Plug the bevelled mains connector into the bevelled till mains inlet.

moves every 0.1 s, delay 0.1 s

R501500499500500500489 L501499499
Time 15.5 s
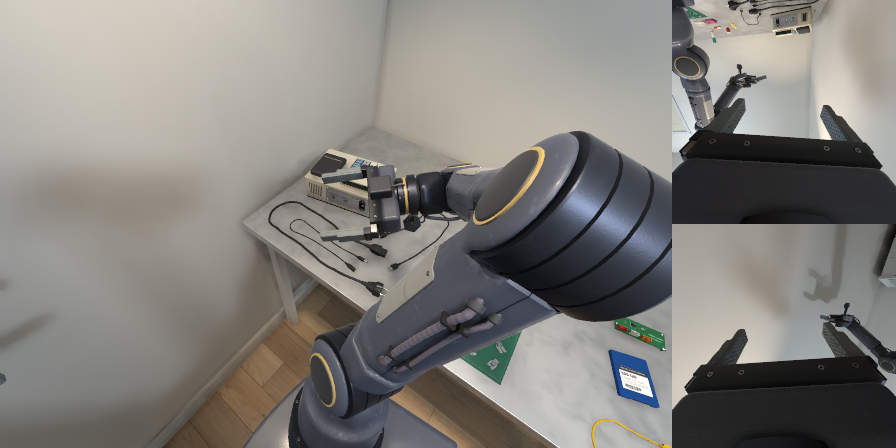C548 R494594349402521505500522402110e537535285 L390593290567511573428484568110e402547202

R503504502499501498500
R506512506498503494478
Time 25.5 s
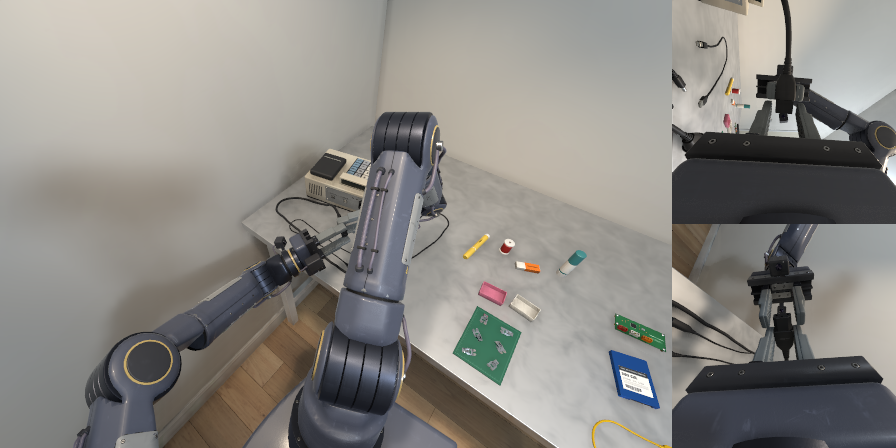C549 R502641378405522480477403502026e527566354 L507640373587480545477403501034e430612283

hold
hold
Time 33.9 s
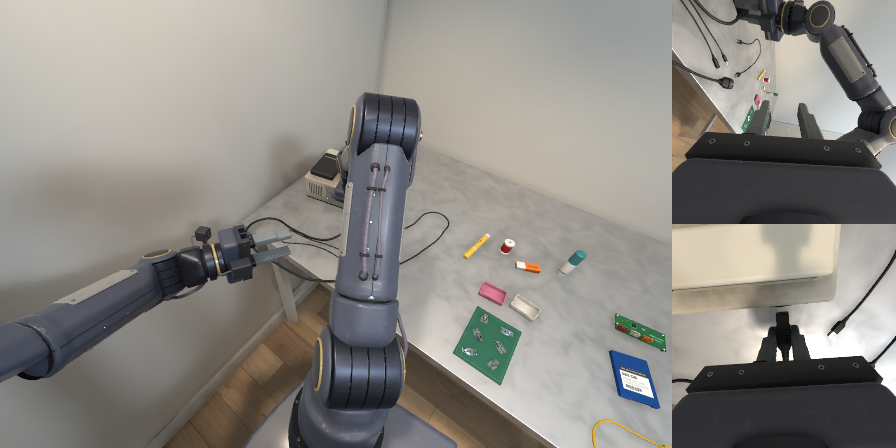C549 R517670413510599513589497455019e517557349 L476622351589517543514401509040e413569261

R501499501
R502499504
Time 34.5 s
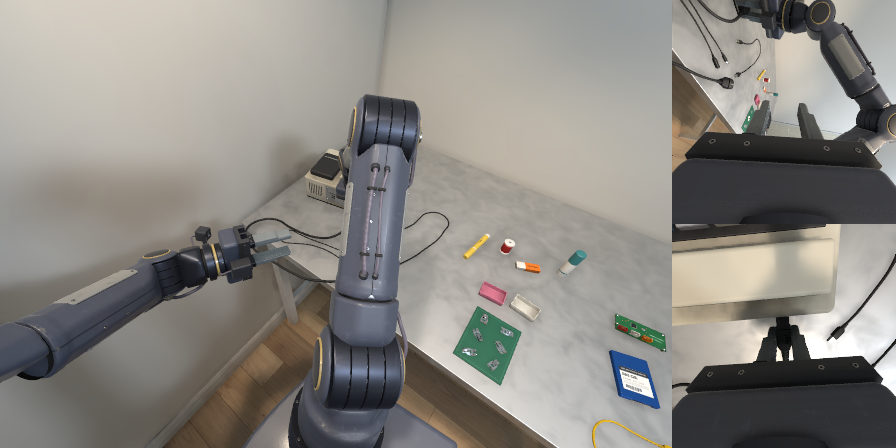C549 R518670416509599513589497455019e518559351 L476622351589517543514401509040e413569261

hold
hold
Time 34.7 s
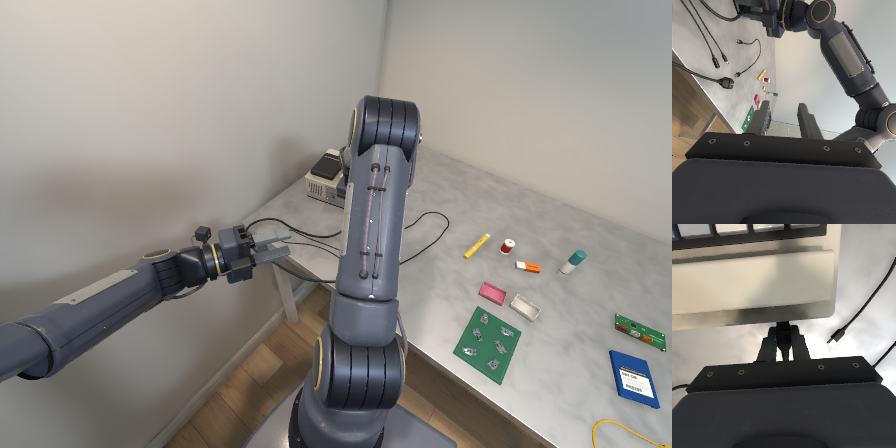C549 R518670417510599513589497455019e518559351 L476622351589517543514401509040e413569261

hold
R502500502
R504499505
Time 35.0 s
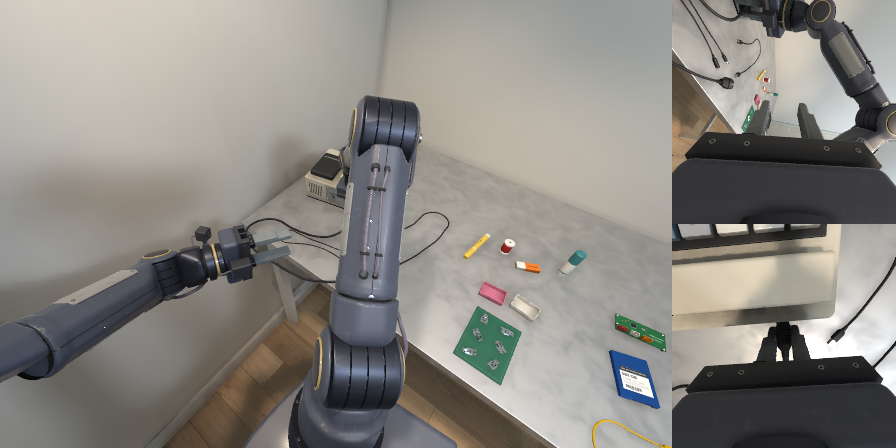C549 R519670417510599513589497455019e518559351 L476622351589517543514401509040e413569261

R505499507
R506500509
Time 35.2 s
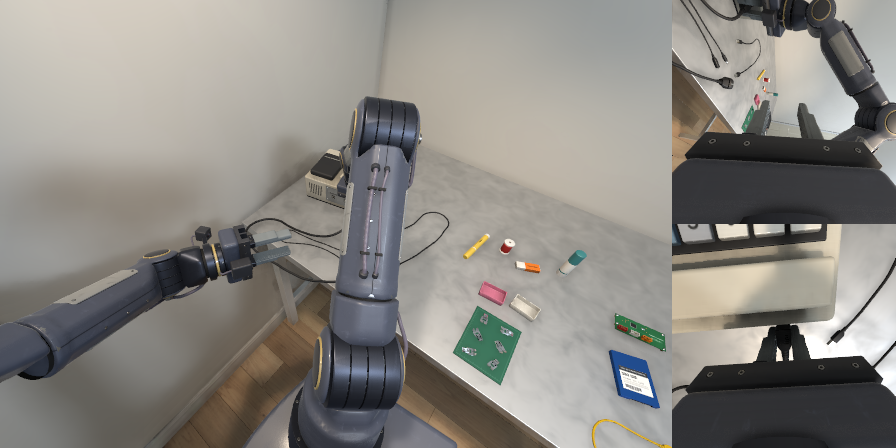C549 R519670418509599512589497455019e518560352 L476622351589516543514401509040e413569261

R506500510
R508500512
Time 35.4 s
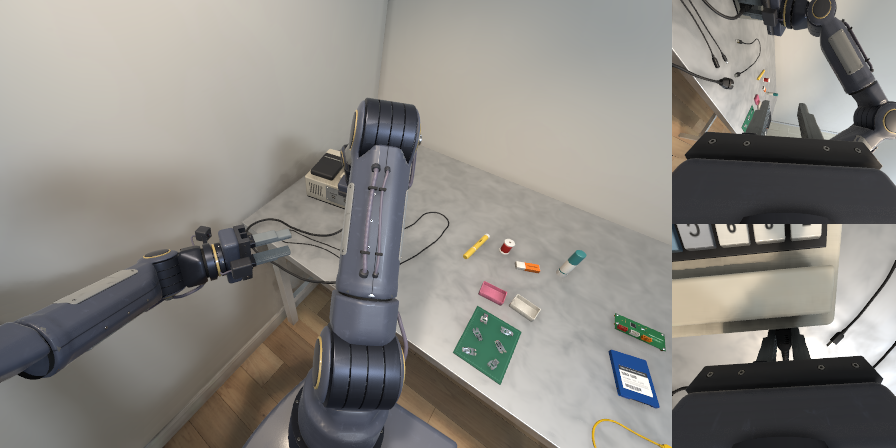C548 R519670419509599512589497455019e519561353 L476622351589516543514401509040e413569262

R509500515
R509499515
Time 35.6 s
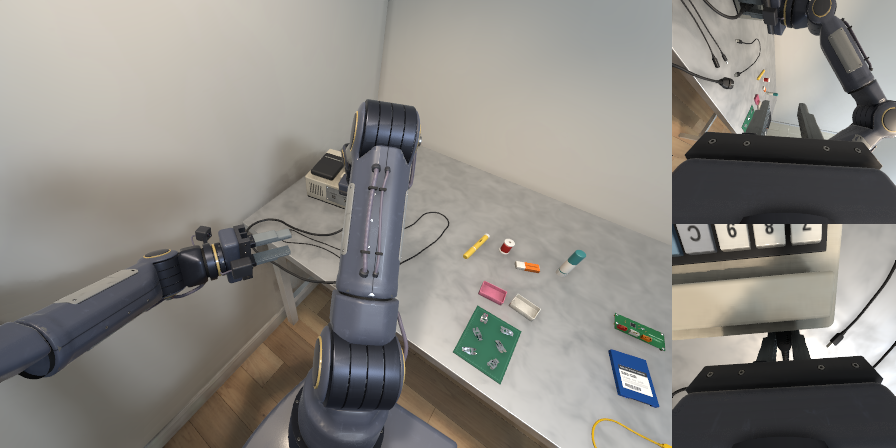C548 R520670420509599511589497455019e519562354 L476622351589516543514401509040e413569262

R508499513
L501500500
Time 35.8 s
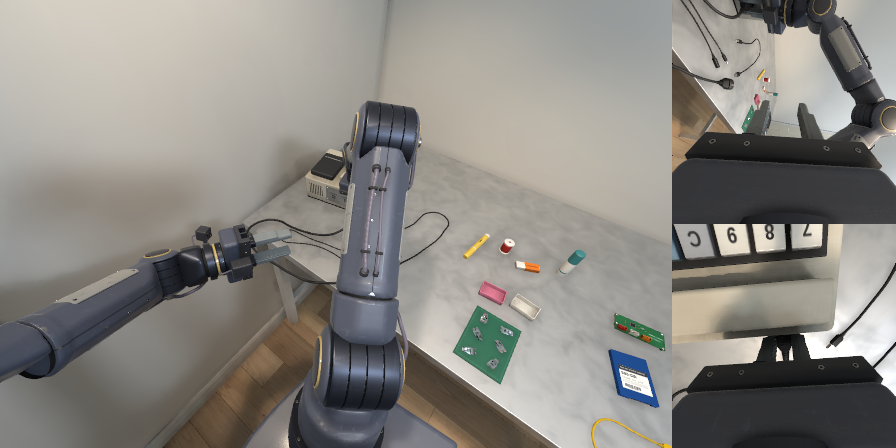C548 R520670420509599510589497455019e519562355 L476622352589516543514401509040e413569262

hold
hold
R506499509
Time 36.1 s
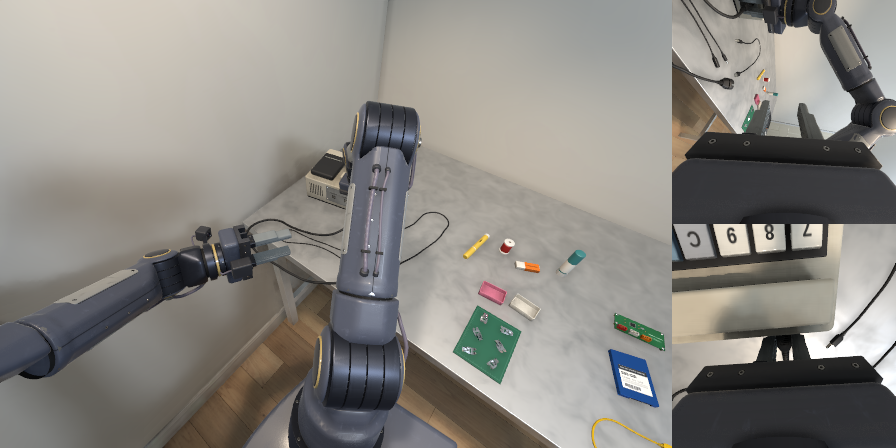C548 R520670420508599510589497455019e519562355 L476622351589516543514401509040e413569262

R504499505
R501499500
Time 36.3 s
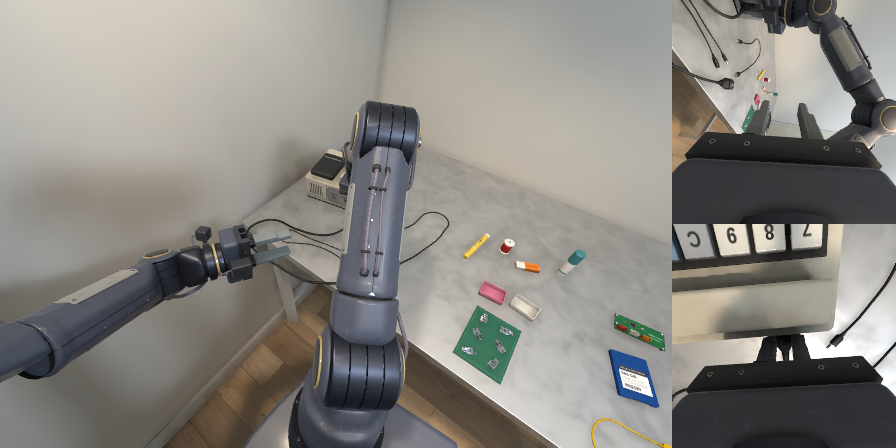C548 R520670420509599511589497455019e519562354 L476622351589516543514401509040e413569262

R500499497
R500498496
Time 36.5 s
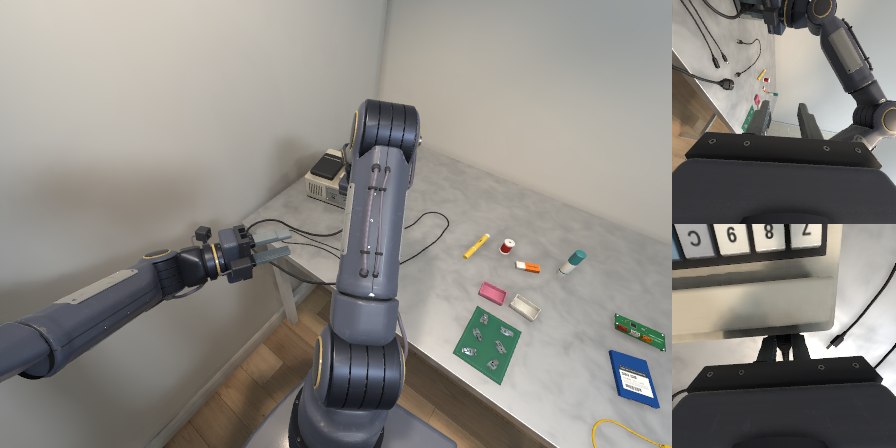C549 R519670419509599512589497455019e518561352 L476622351589517543514401509040e413569261

R500498496 L500498498
R499498495 L500498498
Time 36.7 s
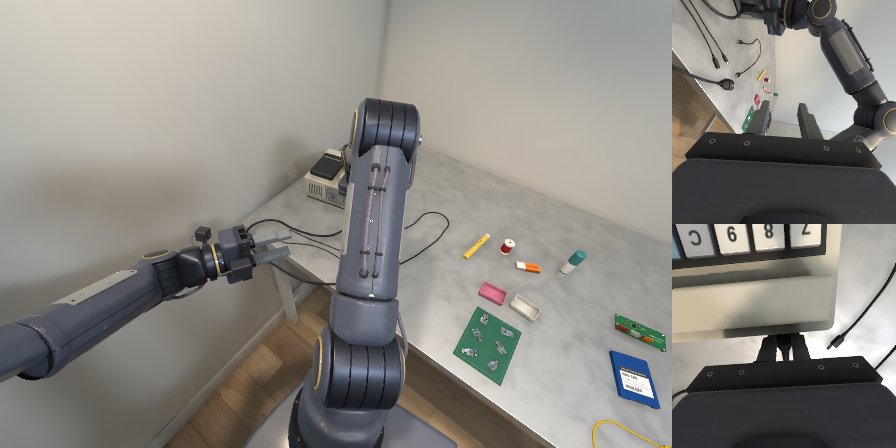C549 R519670419509599513589498455019e518560352 L476622351589517543514401509040e412569260

hold
R499498495500500499520
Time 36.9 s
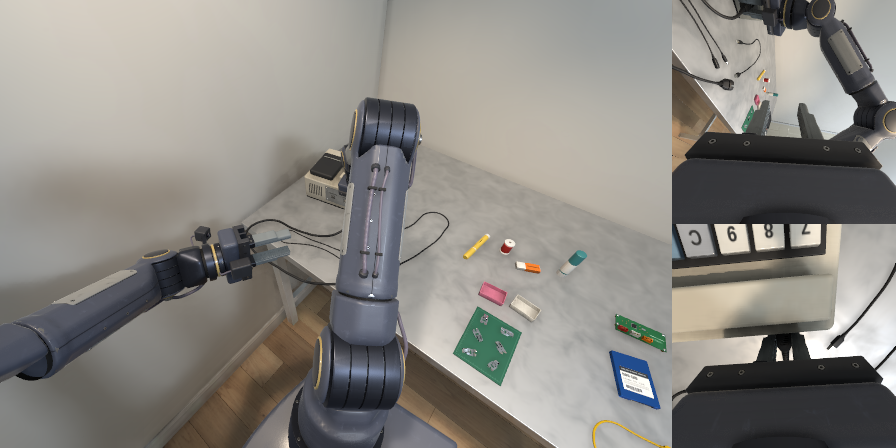C549 R519670419509599513589498455019e518560351 L476622350589517543514401509040e412569260

R499498496
R500498497500500500521
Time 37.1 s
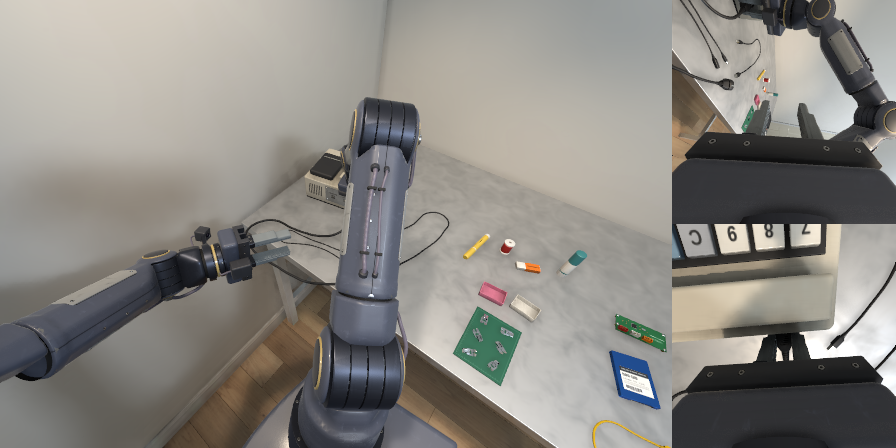C549 R519670419510599513589497455020e518560352 L476622350589517543514401509040e412569260

R500498498
R501498501
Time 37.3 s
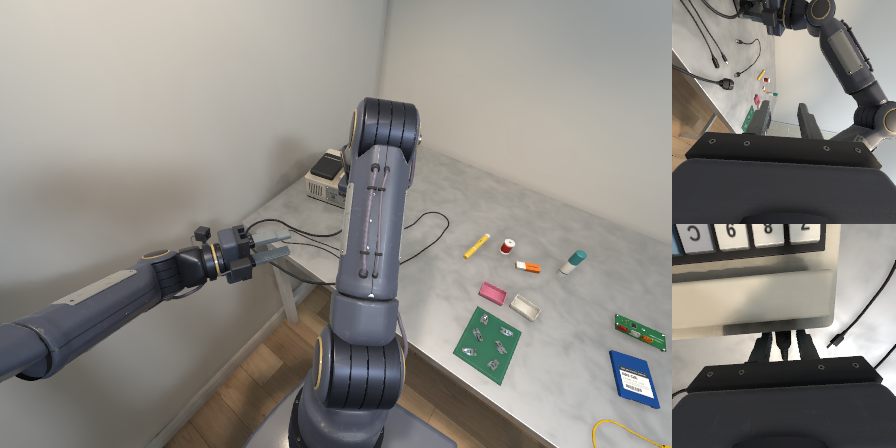C549 R520670419509599513589498455040e518560352 L476622351589516543514401509040e412569261

R501498500
R500494498
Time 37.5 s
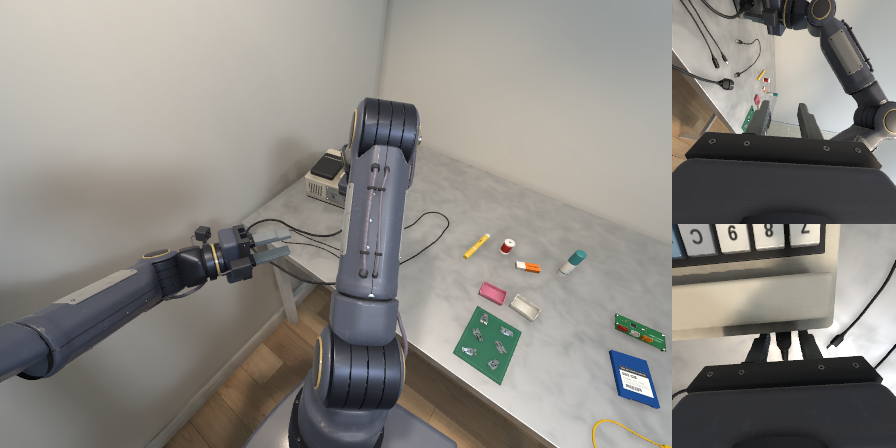C549 R520670419510599513589497455040e518560352 L476622351589517543514401509040e413569261

R499484496 L500499498
R497474494
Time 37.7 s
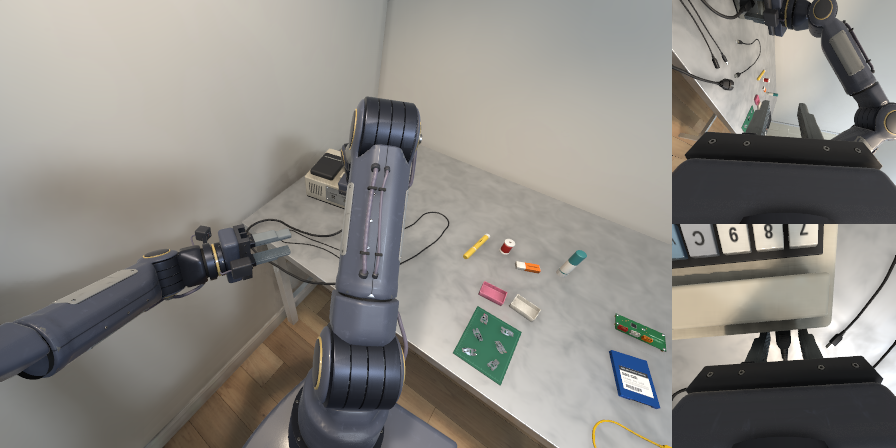C549 R519667418510599513589497455040e518558350 L476622351589517543514401509040e413569261

R494465488
R491460483
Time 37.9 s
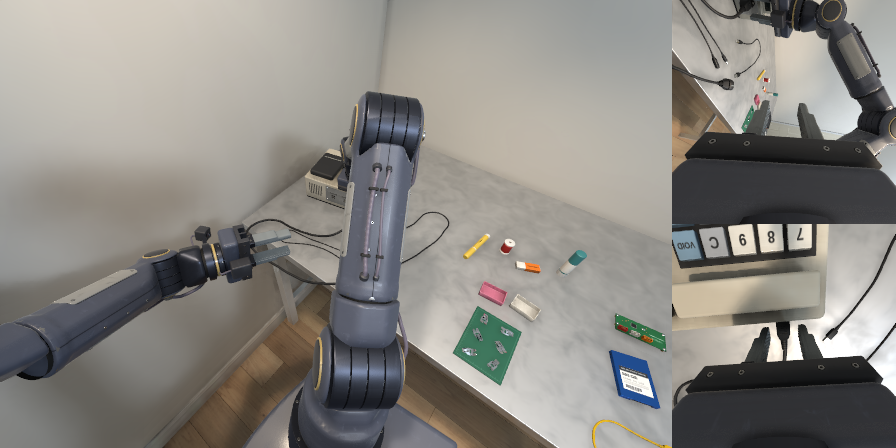C549 R518660416510599514589498455040e518554346 L476622351589517543514401509040e412569261

R490463481
R492472484
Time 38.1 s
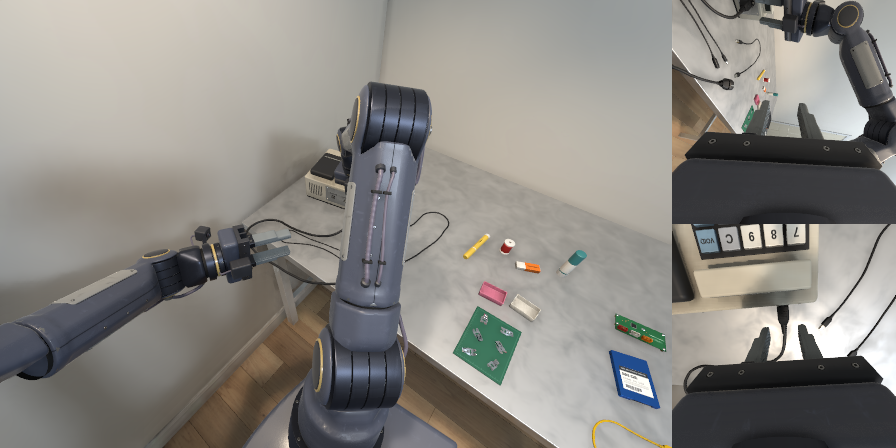C549 R516652413510599514589498455040e518549340 L476622351589516543514401509040e413569261

R496484490
hold
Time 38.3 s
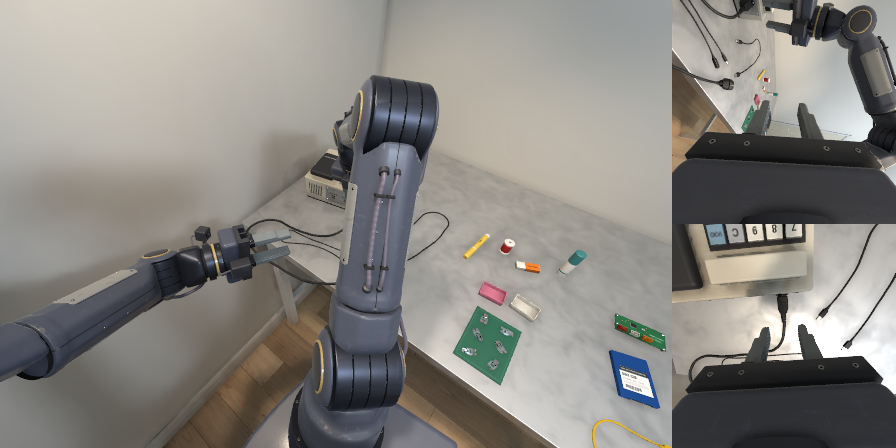C549 R515648411510599514589497455040e518546338 L476622351589516543514401509040e413569261

hold
hold
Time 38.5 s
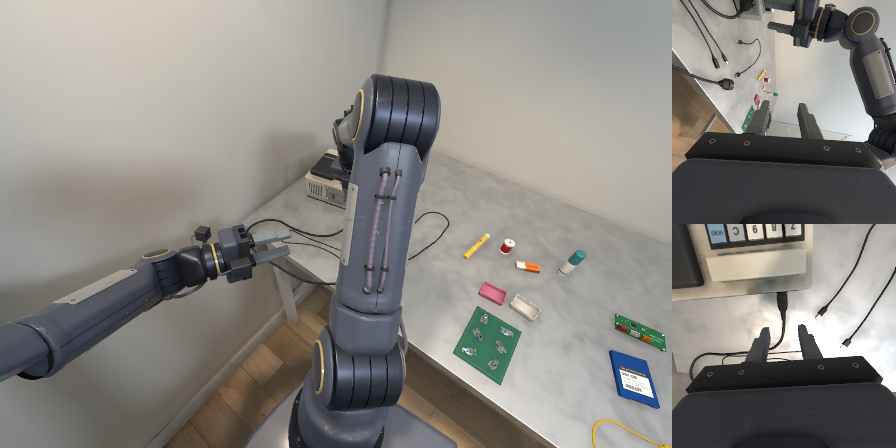C549 R515648410510599513589497455040e518546337 L476622351589517543514401509040e413569261

R502510501497500502495e504509510
R503523503494500504492e506517520
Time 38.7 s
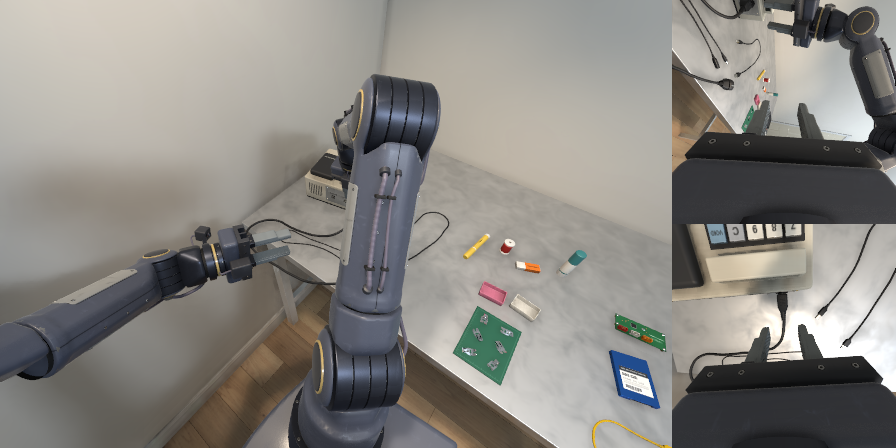C549 R515650411509599512589498455040e519548339 L476622351589516543514401509040e413569261

R504532504493500506500
R504535504492500506500
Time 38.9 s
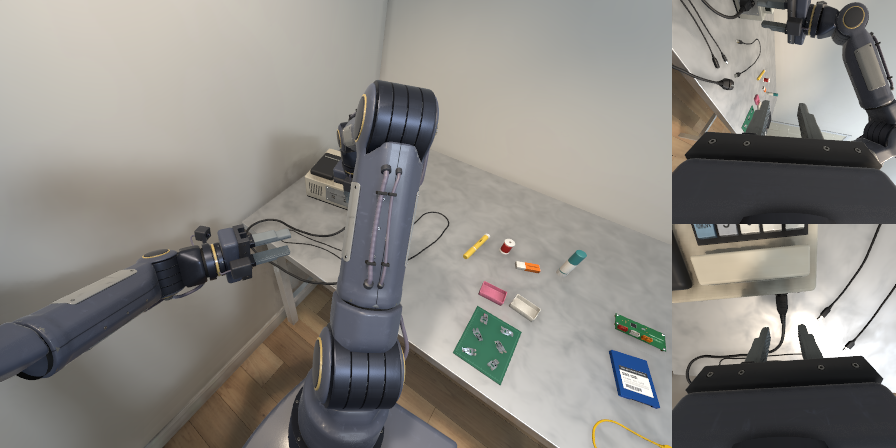C549 R516657412504600506589499455040e520553344 L476622351589517543514401509040e413569261

R503532503494500504500
R501525501497500502500
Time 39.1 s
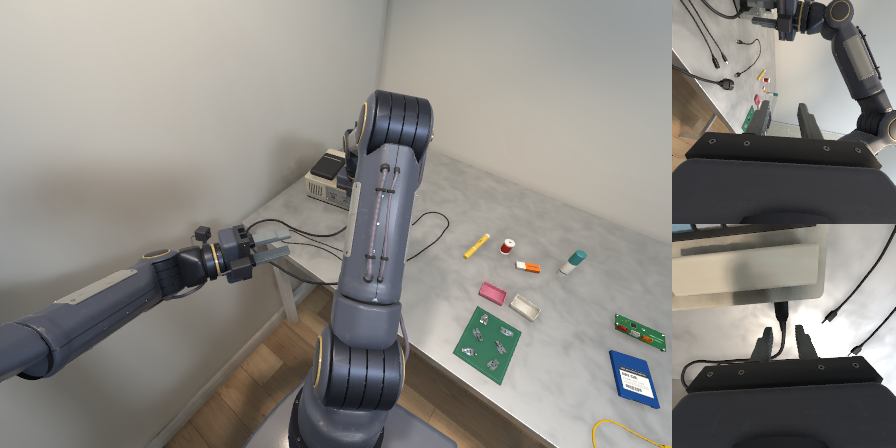C549 R516665413501600500589499455032e521558350 L476622351589517543514401509040e412569261

R501517499
R501512498
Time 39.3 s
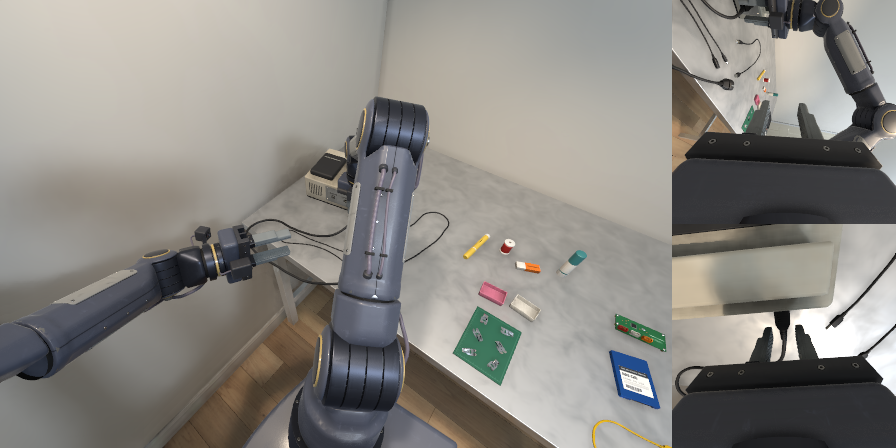C549 R517669413500600500589499455032e521561352 L476622351589517543514401509040e412569261

R500506499
hold
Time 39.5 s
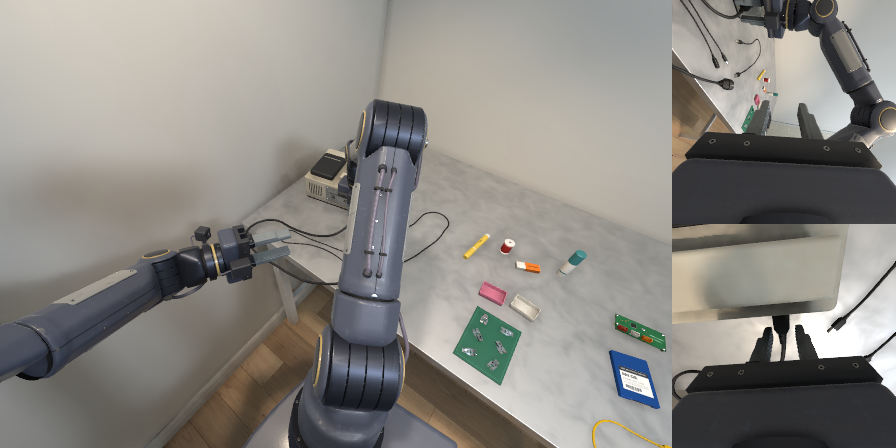C549 R517671413500600500589499455032e521561353 L476622351589517543514401509040e412569261

R500499499
R501499499500500500468
hold
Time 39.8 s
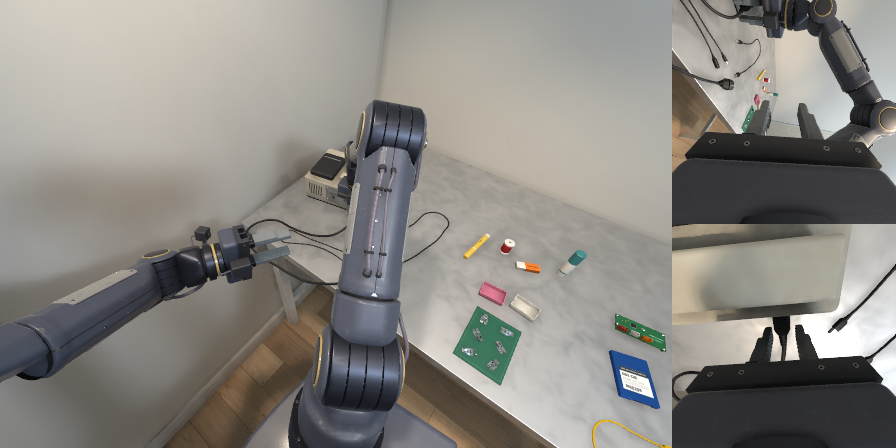C549 R517671413501600500589499455032e521562353 L476622351589517543514401509040e412569261

hold
hold
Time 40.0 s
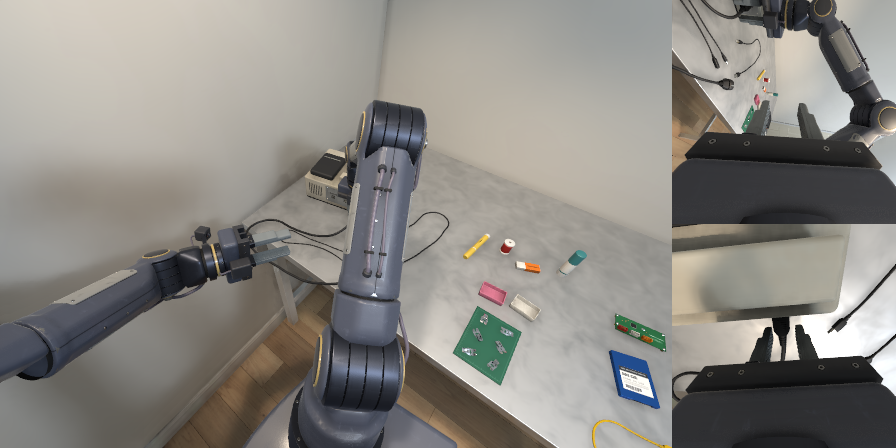C549 R517671413501600500589499455028e521562353 L476622351589517543514401509040e412569261

hold
hold
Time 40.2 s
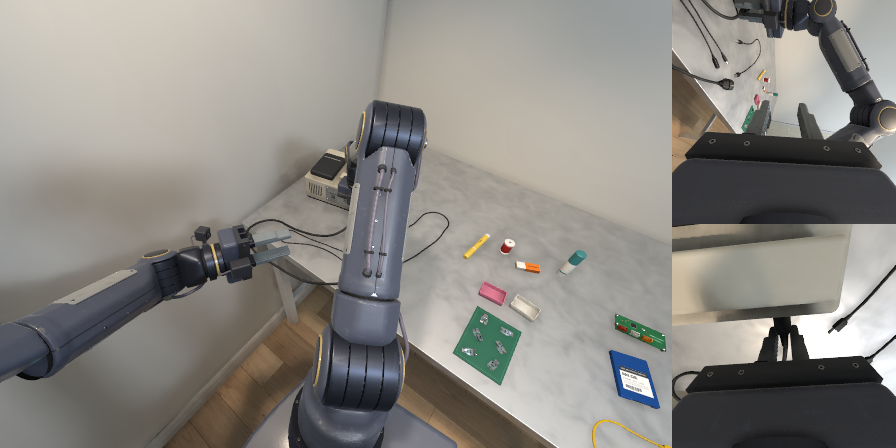C549 R517671413500600500589499455016e521562353 L476622351589517543514401509040e413569261

hold
R500498498
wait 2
R501498500
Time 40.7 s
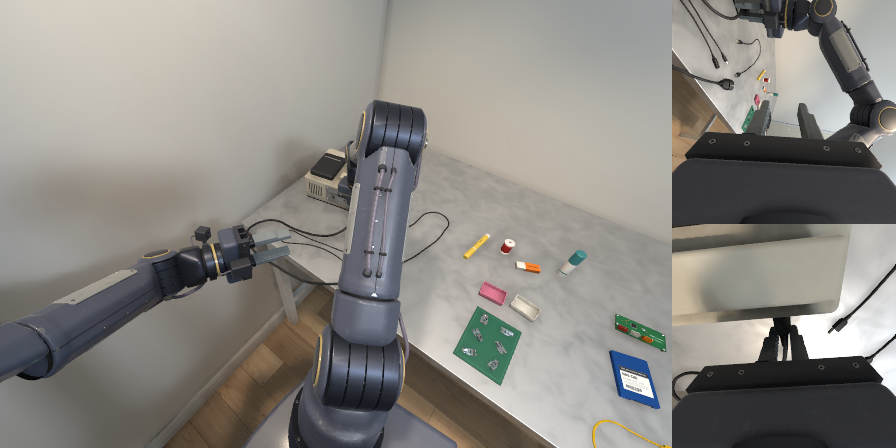C549 R517671413500600500589500455016e521562352 L476622351589517543514401509040e412569260

R502498502
R504498505501500500500
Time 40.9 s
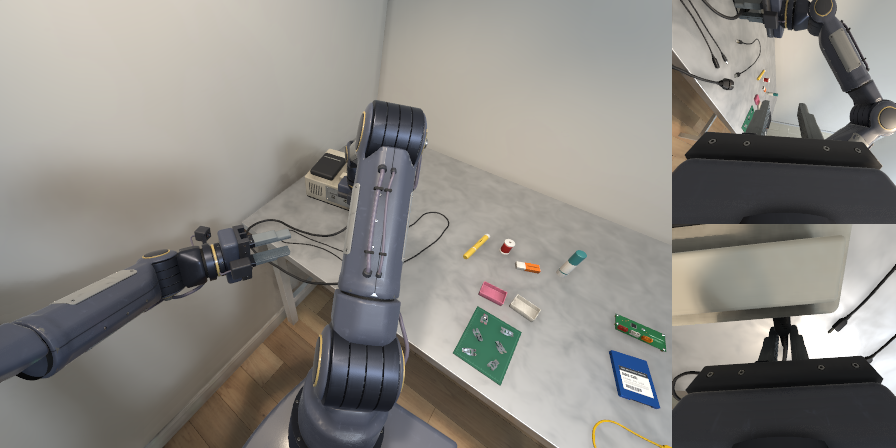C549 R517671413500600499589499455016e521562353 L476622351589517543514401509040e413569261

R505498507
R506498510
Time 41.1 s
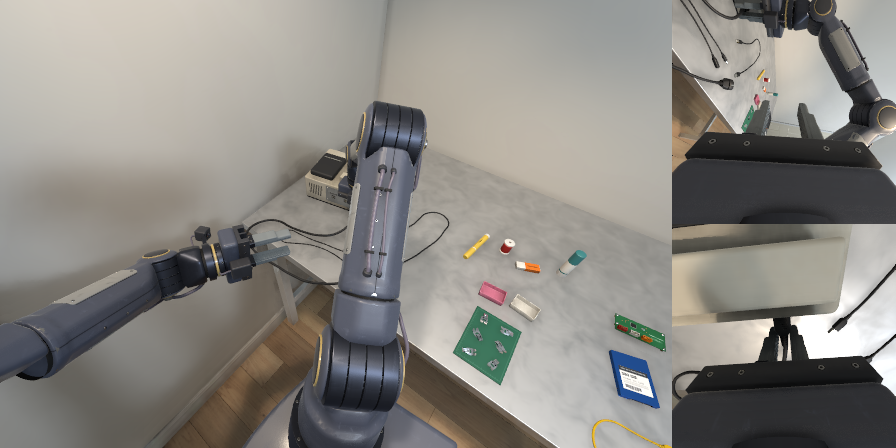C548 R517671414500600498589500455016e521563354 L476622351589516543514401509040e413569261

R508498512
R509498514
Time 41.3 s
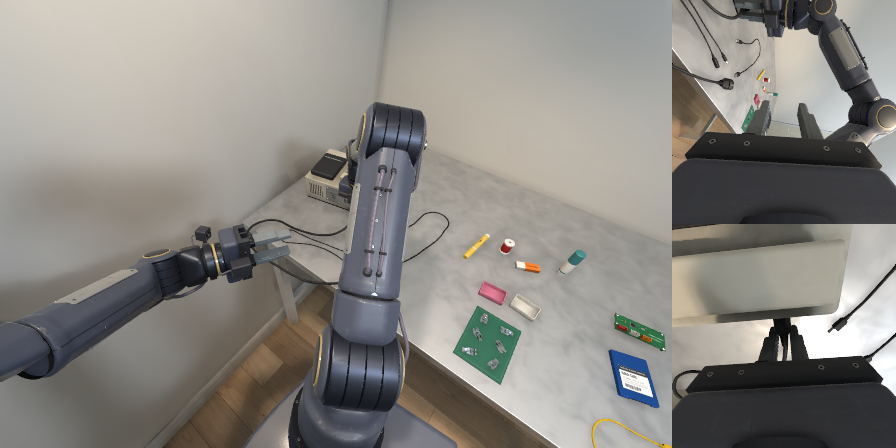C548 R517671414499600497589499455016e521563355 L476622351589516543514401509040e413569262

R510498515
R510498516 L501500500
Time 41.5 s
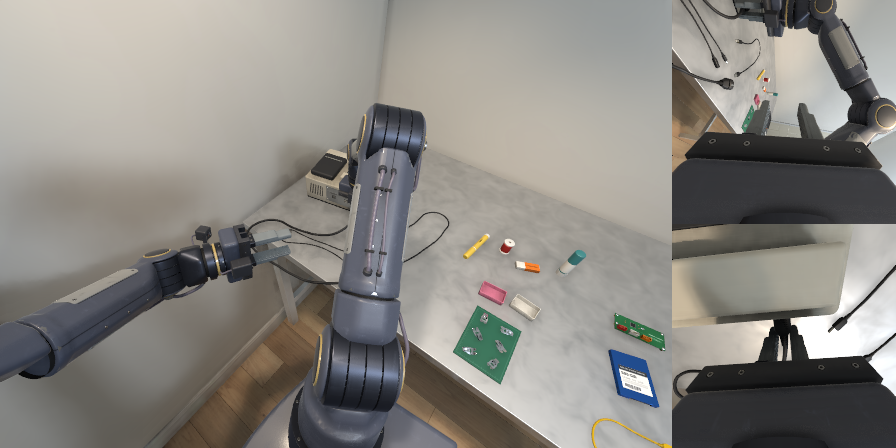C548 R517671415499600496589500455016e522564355 L476622352589516543514401509040e413569262

R511498516 L502500501
hold
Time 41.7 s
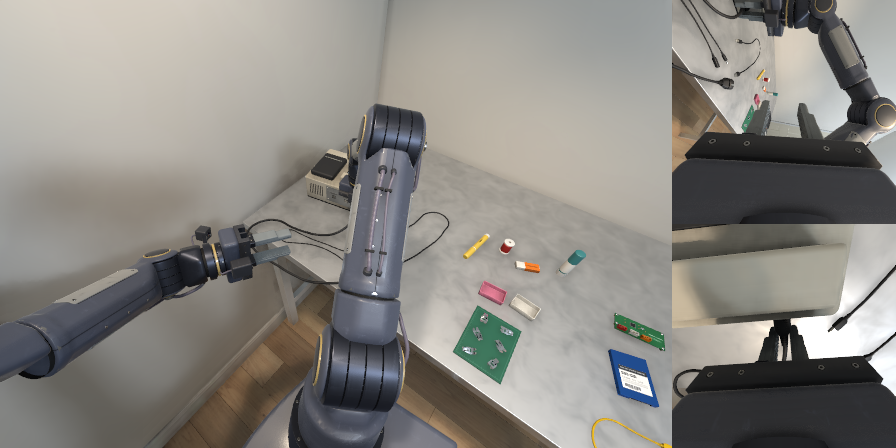C548 R517670415499600496589500455016e522564356 L476622352589516543514401509040e413569262

hold
R509498513 L501501500
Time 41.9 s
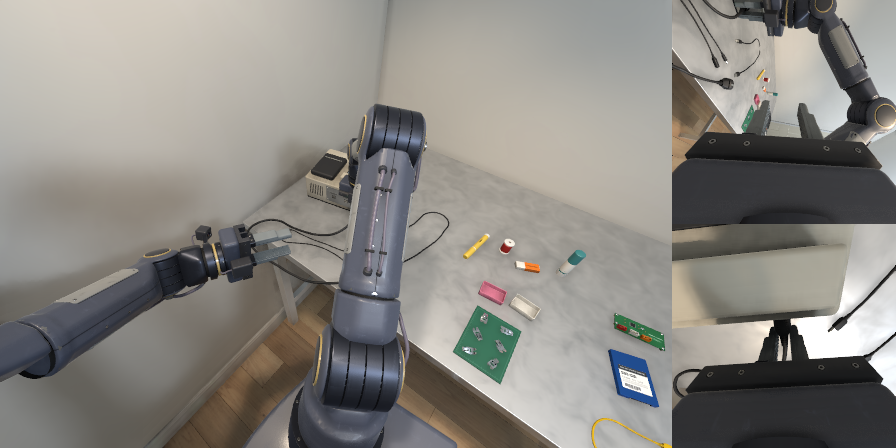C548 R517670415498600496589500455016e522564356 L476622352589516543514401509040e413569262

R507498510505500498504
R505499506 L501500501
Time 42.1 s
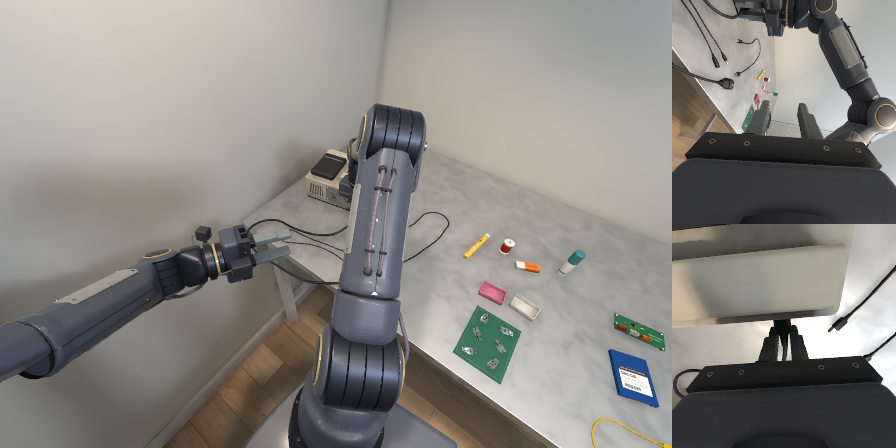C548 R517670414499600497589500455016e522563355 L476622351589516543514401509040e413569262

R503499502504500498524
R502499500
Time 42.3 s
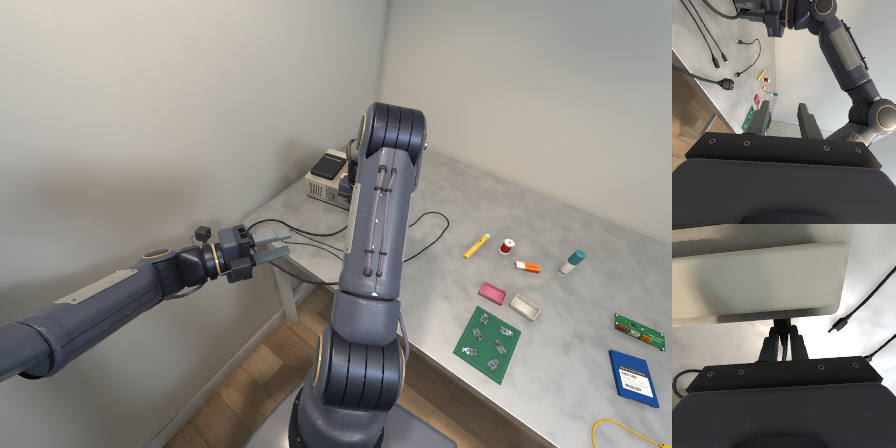C549 R517671413499600498590500455016e521562354 L476622351589516543514401509040e413569261

R502499499 L501499498
hold
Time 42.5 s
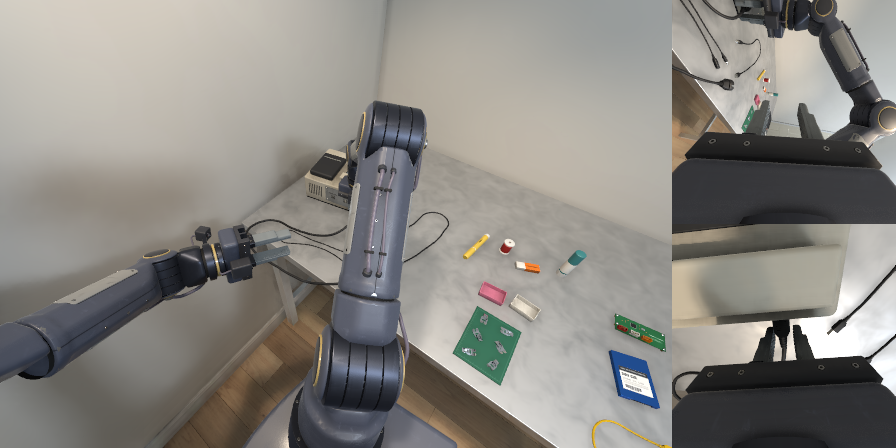C549 R517671413500600499589500455039e521562353 L476622351589517543514401509040e412569261

R498496498
R498489498
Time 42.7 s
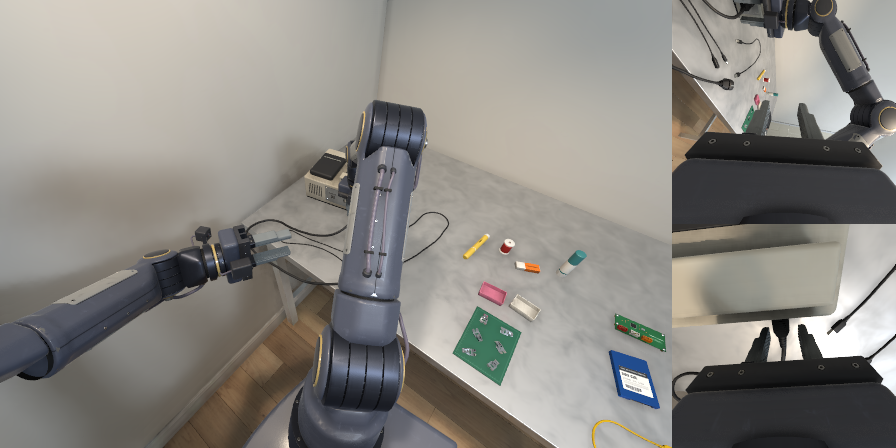C549 R517670413500600500589500455040e520561352 L476622351589517543514401509040e412569261

R500479498
R501467497
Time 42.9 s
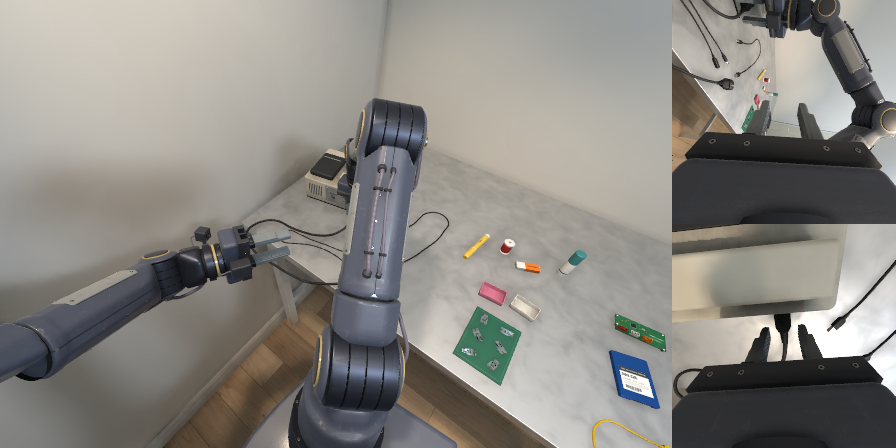C549 R516666413500600500589500455040e520559351 L476622351589517543514401509040e412569260

R499459495
R498459494
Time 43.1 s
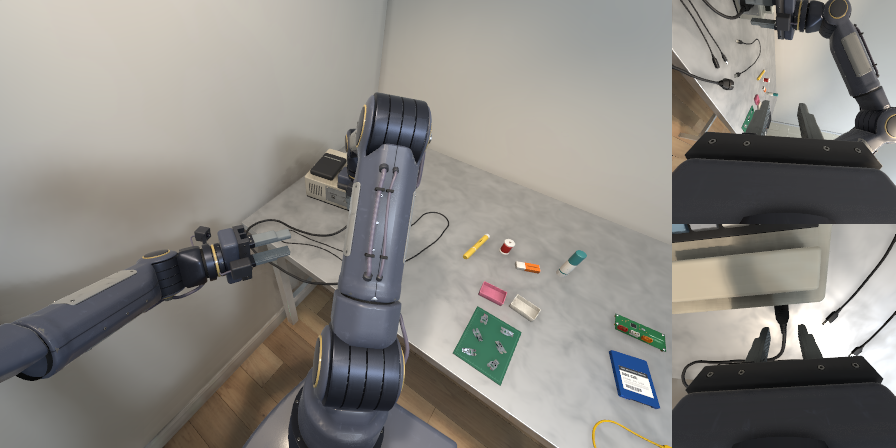C549 R516657412500600500589500455040e520555347 L476622351589517543514401509040e412569261

R497465494
R499479496
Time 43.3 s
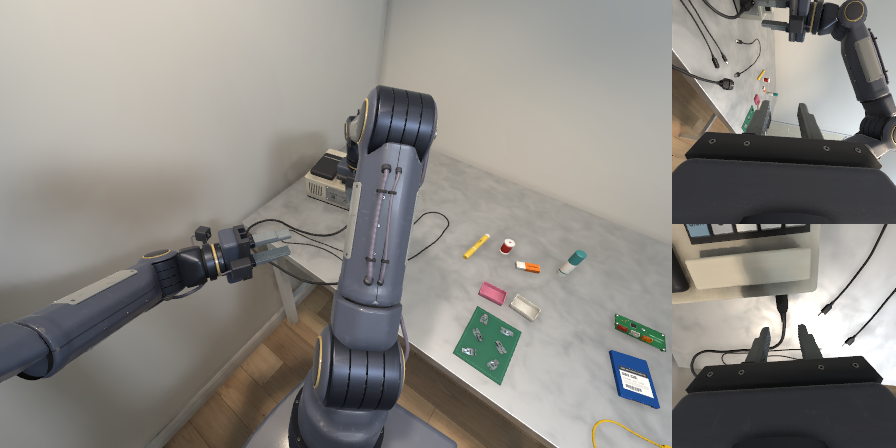C549 R516650411500600500589500455040e520551343 L476622351589517543514401509040e412569261

R500493497
hold
